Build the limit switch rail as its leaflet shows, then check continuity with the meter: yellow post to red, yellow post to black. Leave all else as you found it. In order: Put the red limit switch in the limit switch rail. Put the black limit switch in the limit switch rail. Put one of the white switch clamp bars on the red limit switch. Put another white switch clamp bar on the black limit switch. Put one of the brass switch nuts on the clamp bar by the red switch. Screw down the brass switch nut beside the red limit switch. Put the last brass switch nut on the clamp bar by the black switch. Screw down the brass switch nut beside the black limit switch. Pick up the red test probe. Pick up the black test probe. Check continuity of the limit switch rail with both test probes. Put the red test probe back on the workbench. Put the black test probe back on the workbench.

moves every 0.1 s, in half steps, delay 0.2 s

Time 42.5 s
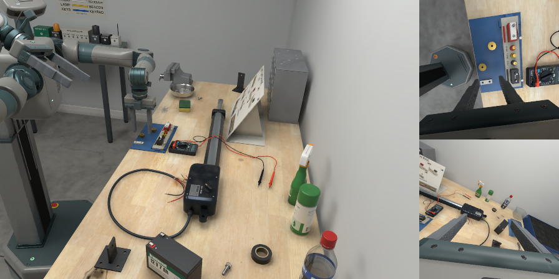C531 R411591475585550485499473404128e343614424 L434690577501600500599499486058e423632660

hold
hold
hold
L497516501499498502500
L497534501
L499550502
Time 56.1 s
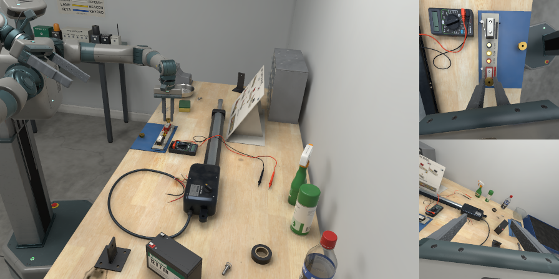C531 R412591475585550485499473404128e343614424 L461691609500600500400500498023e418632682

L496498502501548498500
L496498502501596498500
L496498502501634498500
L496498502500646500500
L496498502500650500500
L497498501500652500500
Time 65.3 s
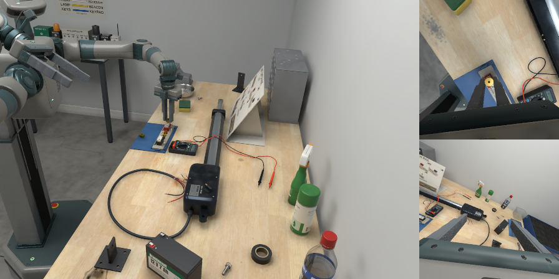C531 R411591475585550485499473404128e344614424 L461691609500600500582500443024e419626683

L497500501500650500500
L497500501500650500500
L497500501500648500500
L497500501500648500500
L497500501500642500500
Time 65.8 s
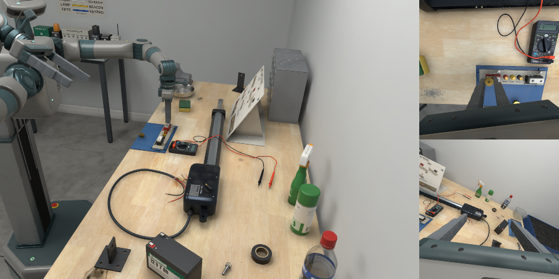C531 R411591475585550485499473404128e344614424 L461691609500600500492500400024e419625683

L497500501500606500500
L497500501500562500500
hold
hold
hold
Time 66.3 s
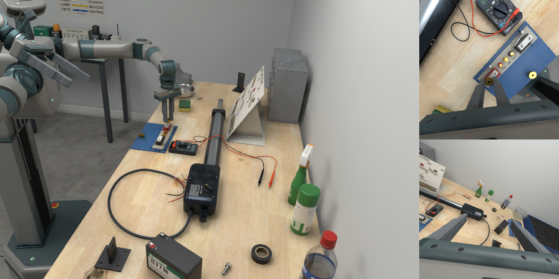C531 R411591475585550485499473404128e344614424 L461691609500600500425500434024e419625683

hold
L497500501500500500510
L497500501500500500509
hold
hold
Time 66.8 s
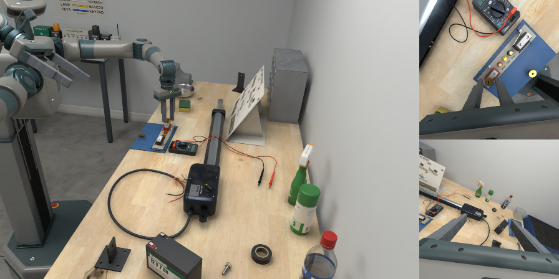C531 R411591475585550485499473404128e344614424 L461691609500600500423500436034e419625683

L498496503500478500500
L498496503500434500500
L499498502500392500500
L497498501500364500500
L497498501500356500500
L499498502498352499500
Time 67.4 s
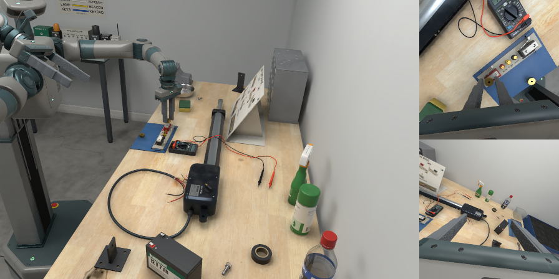C531 R411591475585550485499473404128e344614424 L461691609500600500444500417033e419625683

L499498502498352499500
L498498503500352500500
L496498502500352500500
L497498501500352500500
L497498501500352500500
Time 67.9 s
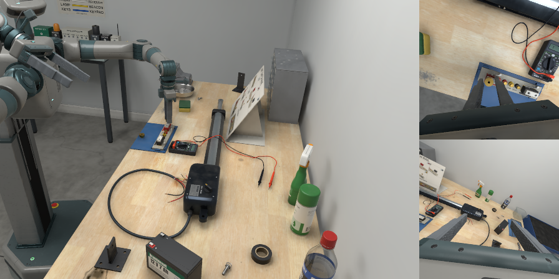C531 R411591475585550485499473404128e344614424 L461691609500600500542500409033e419626683

L499498502500352500500
L499498502500352500500e500496500
L497498501501352498500
L497498501501352498500
L497496501500352500500
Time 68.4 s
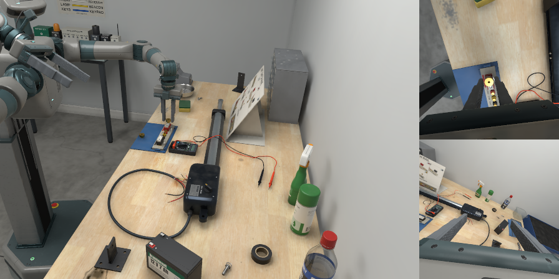C531 R411591475585550485499473404128e344614424 L461691609499600500600501491033e419627683

L497498501498352499500
L498500503498352499500
L498500503500352500500
L498498503500352500500
L497498501500350500500
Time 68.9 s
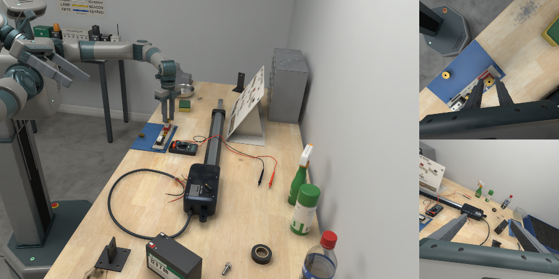C531 R411591475585550485499473404128e343614424 L461691609500600500558500581033e419627683

L497498501501350498500
L497498501500352500500
L497498501500352500500
L499498502500352500500
L498498503500352500500
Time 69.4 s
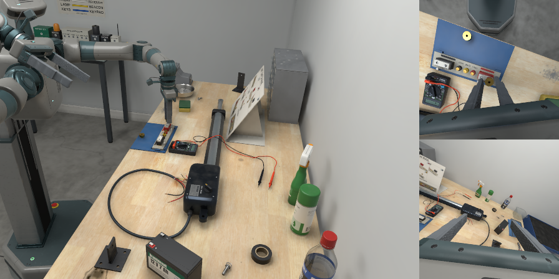C531 R411591475585550485499473404128e343614424 L461691609500600500458500591033e419628683

L496498502500352500500
L496498502500362500482
L497498501500402500500
hold
hold
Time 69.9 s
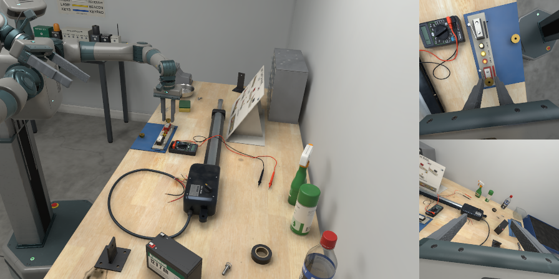C531 R411591475585550485499473404128e343614424 L461691609500600500401500511024e419629683

hold
hold
L497498501500510500500
L497498501500550500500
L497500501500596500500
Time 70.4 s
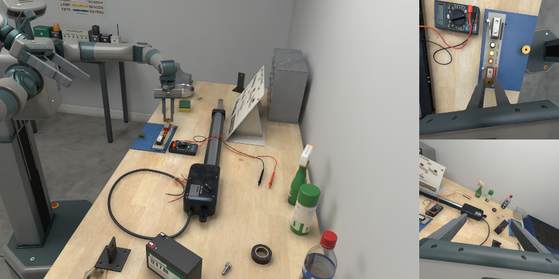C531 R411591475585550485499473404128e343614424 L461691609500600500401500488024e419629683

L497500501500628500500
L497500501500642500500
L497500501500646500500
L499500502500648500500
L499500502500648500500
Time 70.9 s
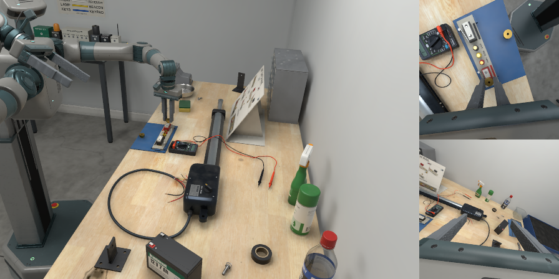C531 R411591475585550485499473404128e343614424 L461691609500600500407500538024e419629683

L499500502500648500500
L497500501500648500500
L497500501500650500500
L497500501500650500500
L497500501500648500500
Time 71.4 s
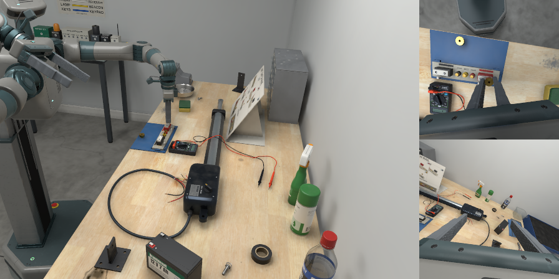C531 R411591475585550485499473404128e343614424 L461691609500600500486500599024e419628683

L497500501500648500500
L497500501500648500500
L497500501500648500500
L497500501500648500500
L497500501500648500500
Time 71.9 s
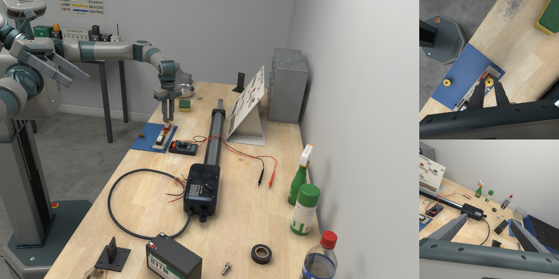C531 R411591475585550485499473404128e343614424 L461691609500600500584500554024e419627683

L497500501500650500500
L497500501500650500500
L497500501500650500500
L497500501500648500500
L497500501500648500500
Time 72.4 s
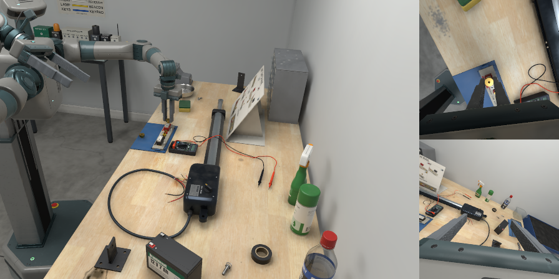C531 R411591475585550485499473404128e343614424 L461691609500600500593500463024e419626683

L497500501500648500500
L497500501500648500500
L497500501500648500500
L497500501500648500500
L497500501500646500500
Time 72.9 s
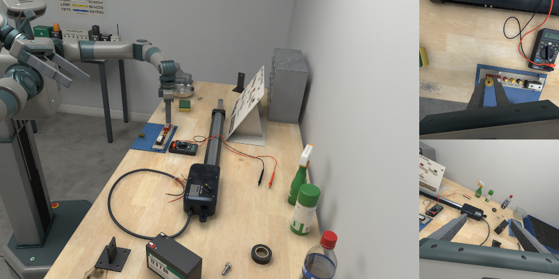C531 R411591475585550485499473404128e343614424 L461691609500600500505500400024e419626683

L497500501500612500500
L497500501500566500500
hold
hold
hold
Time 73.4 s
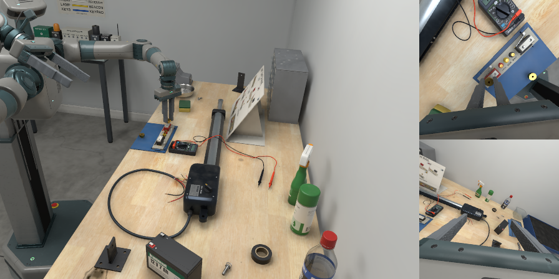C531 R411591475585550485499473404128e343614424 L461691609500600500426500433024e419626683

hold
L497500501500500500510
L497500501500500500509
hold
hold
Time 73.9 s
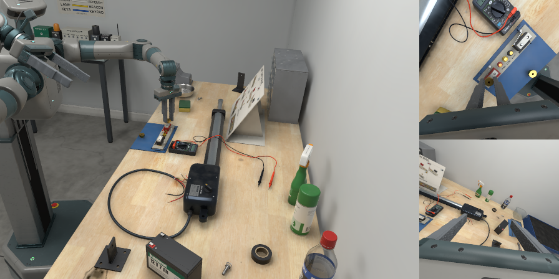C531 R411591475585550485499473404128e343614424 L461691609500600500424500435034e419626683

L498498503500482500500
L498498503500440500500
L498498503500396500500
L499498502500366500500
L499498502500356500500
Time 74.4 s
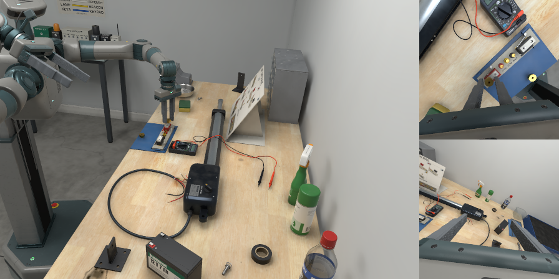C531 R411591475585550485499473404128e343614424 L461692609500600500436500424033e419626683

L497498501500352500500
L497498501500352500500e501494498
L497496501500352500500
L497496501500352500500
L496496502500352500500
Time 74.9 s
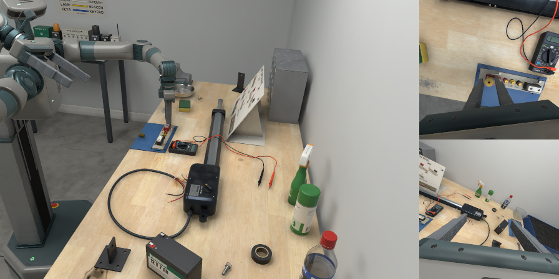C531 R411591475585550485499473404128e343614424 L461692609500600500531500405033e419626683

L498498503500352500500
L499498502500352500500
L499500502500352500500
L497498501500350500500
L497498501500350500500
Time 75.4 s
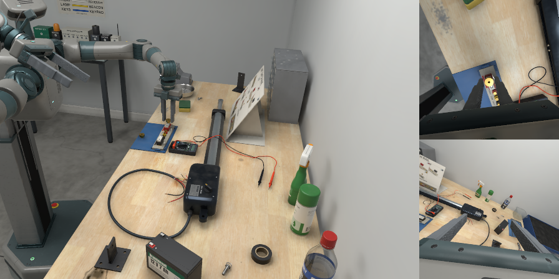C531 R411591475585550485499473404128e342614424 L461691609499600500598500478033e419625683

L496498502500352500500
L498498503501352498500
L498498503501352498500
L499498502501352498500
L497498501498352499500
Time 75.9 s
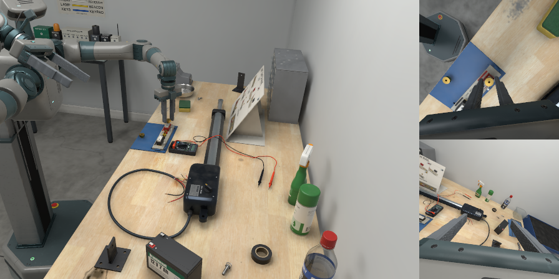C531 R411591475585550485499473404128e342614424 L461691609500600500567500574033e419626683

L497500501498352499500
L497498501500352500500
L497498501500352500500
L499498502500352500500
L497498501500352500500
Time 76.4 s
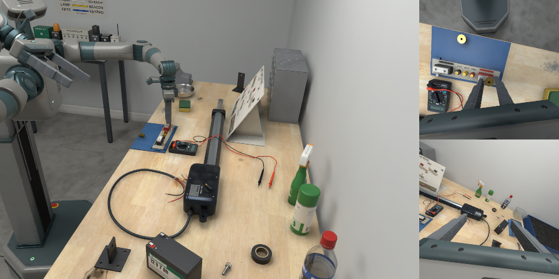C531 R411591475585550485499473404128e342614424 L461692609500600500480500598033e419627683

L498498503500352500500
L498498503500350500500
L498498503500358500482
L497498501500398500500
L497498501500444500500
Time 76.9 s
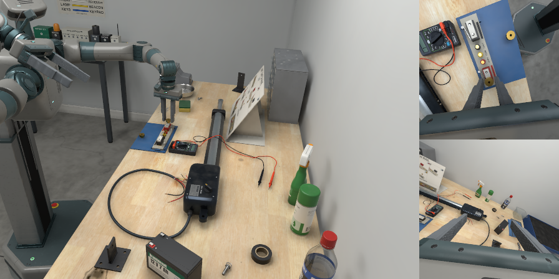C531 R411591475585550485499473404128e342614424 L461691609500600500402500522032e419628683

hold
L497498501500494500500
hold
L497498501500506500500
L497498501500546500500
